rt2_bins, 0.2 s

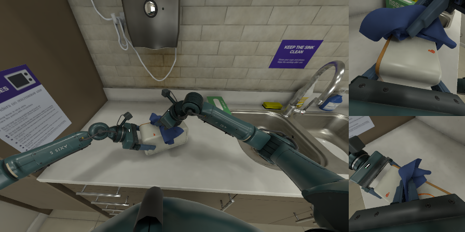R 501 0 135, 42 57 -71, 81 -58 2, 9. L 476 49 63, 19 -80 -57, -97 -23 0, 100. Base. Head -9 40. Camera 112 -13 495, 76 -11 -64, -15 -99 0

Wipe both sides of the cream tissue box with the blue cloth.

0 97 147 129 128 128 128 240 128 128 128 128 128 128 38 128 128 128 128 128
